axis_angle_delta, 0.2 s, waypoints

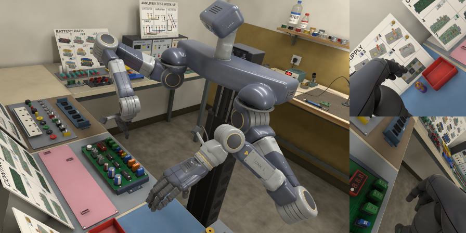R 299 -231 93, -25 0 -97, -14 -99 3, 28, tips 15 17 124, 15 77 125, 7 43 74, -10 40 66, -22 39 59. L 441 236 191, 19 -4 -98, -96 20 -19, 96, tips 15 12 123, 21 -106 124, 4 -106 125, -13 -107 122, -28 -104 102. Base. Camera 832 599 741, -62 -62 -48, -75 64 14

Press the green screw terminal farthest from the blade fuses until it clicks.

right position: -0.7 0.6 -0.2; rotation: -0.84 -0.06 -0.54 9.8; gripper: 2.9; thumb: 0.0 0.0 0.0; index: 0.0 0.0 0.0; middle: 0.0 0.0 0.0; ring: 0.0 0.0 0.0; little: 0.0 0.0 0.0
left position: -0.1 0.0 0.0
base: 0.0 0.0 0.0
